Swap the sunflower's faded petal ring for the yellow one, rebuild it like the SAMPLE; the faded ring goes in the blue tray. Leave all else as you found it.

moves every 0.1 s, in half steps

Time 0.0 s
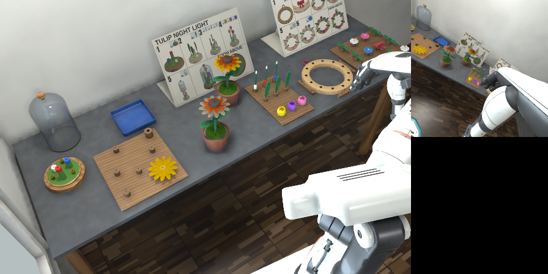C549 R605687428501600500460500592136t521485675i530648677m506649678r482650673l460647646e555650326

hold
Ri499500500m500498500
Ri497500500m500473498r500485502l500497502
Ri494500500m501437479r501441491l502469509
Ri493500499m502425446r502417458l509424494
Rm503449441r503434425l510416453
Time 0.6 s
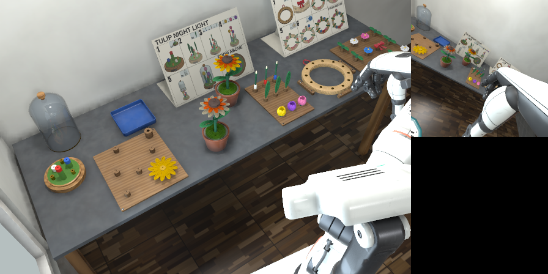C549 R605687428501600500460500592108t521484675i524647677m507581651r483584658l464604654e555650326

Rm502481460r502473438l506450436
Rm501496486r501496470l501489454
Rm500499491r501500493l500502481
Ri500501500r500500497l501501494
R493502506t500506501i500496500l501501496
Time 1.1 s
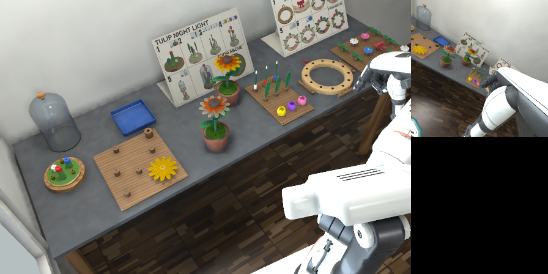C549 R605687428501600500460500592097t521484675i522643678m509562608r486557596l469555587e555650326

R484506517500504500500t500511501i500490500r500500499
R468514532500508500500t500514501i500488500
R453520547500510500500t500513500i500489500
R440526556500514500500t500513500i500488500
R432530559503516499500t500512500i500489500
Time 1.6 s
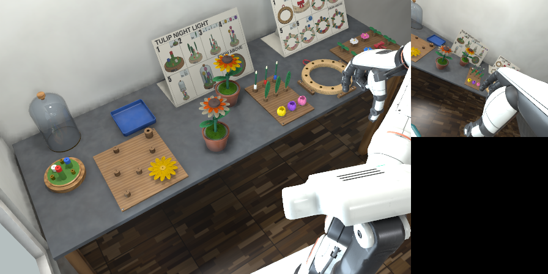C549 R595692438501600499468502595068t522504677i522625678m509562606r486557594l470555585e557650323

R422532557504518500500t500512500i500489500
R419534553504520500500t500511500i500488493
R415536547504522500500t500509497i500488487
R414536540504522502500t500509492i502489480
R412536531504522502500t500510484i500497491
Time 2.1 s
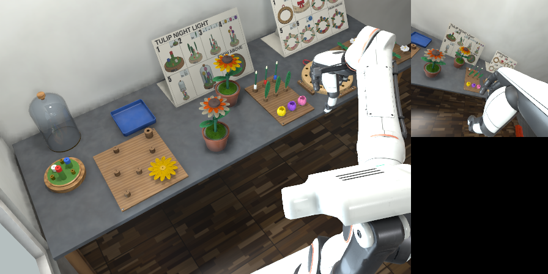C549 R573701451501600498486502599039t522522673i523604663m509562606r486557594l470555585e564650320

R409540523504522500500i500498493
R407542511504522500500t500503491i500499497
R406542499504520502500t500502498i500498500m500500499
R407542487504520502500t501507498i501494500m500500496r500501497l500500498
R410540475502520501500t501502497i500499499m500500499r500501500l501500500
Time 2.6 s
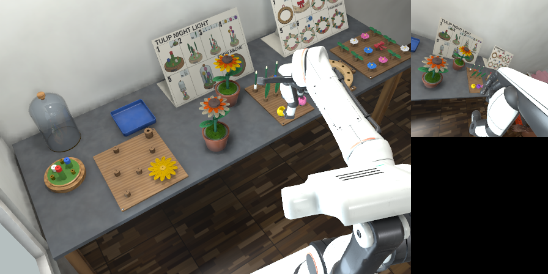C549 R548713453501600499507501600027t522532659i523600658m509562604r486557593l470556584e572651319

R418536468502516501500t501503500i501496497m500500499r500500499l500500499
R428534465501514503500t501498497i500503499m500500502r500500501l500500501
R446526469501510503500
R464518477499506502500t500498497r500500501
R482508487
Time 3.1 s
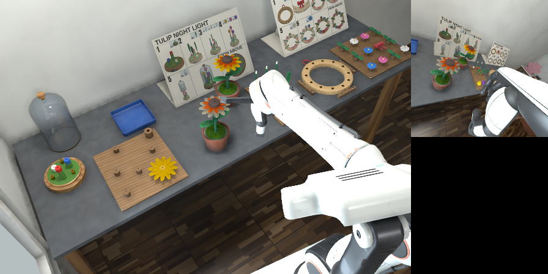C549 R531721445501600501519499598027t524532655i524601656m509562605r486557593l469556584e579651320

R494504495
hold
hold
hold
hold
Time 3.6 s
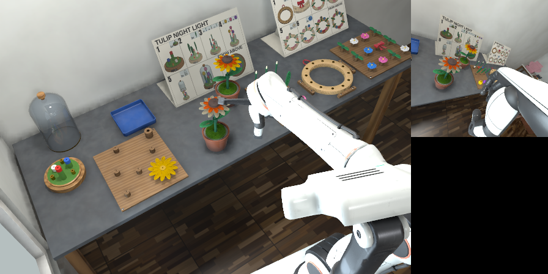C549 R530721444500600500519500598028t523532654i524601656m509562605r486557594l469556584e579651320

B501500500
B508502500
B520506500
B534510500
B545513500
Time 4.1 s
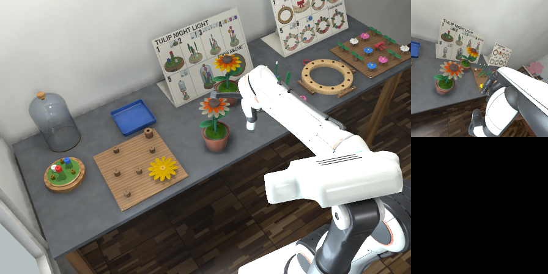C549 R523721453500600501519499598028t523532654i524601656m509562605r486557594l469556584e573651326

B553515500
B558517500
B558517500
B556516500
B549514499
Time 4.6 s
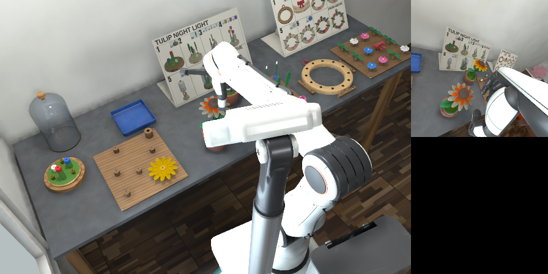C549 R503721478500600500519500598028t523532654i524601656m509562605r486557594l469556584e553651351

B540512499
B528508500
B514504500
hold
hold
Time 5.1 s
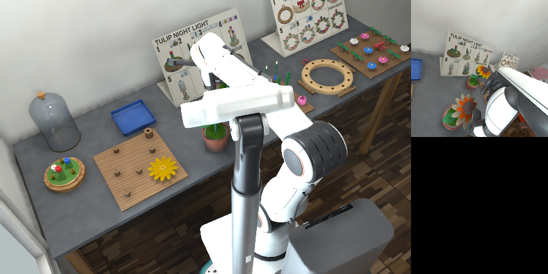C549 R496721485500600500519500598028t523532654i524601656m509562605r486557594l469556584e545651361

hold
hold
R500512500
R502524501
R501540503
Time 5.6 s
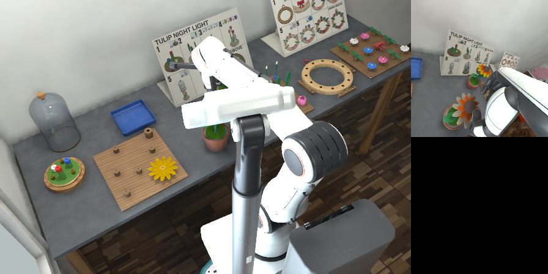C549 R496725486500600500519500598028t523532654i524601656m509562605r486557594l469556584e545651361

R501550503
R501552503
R502546501
R500536500
R500528500
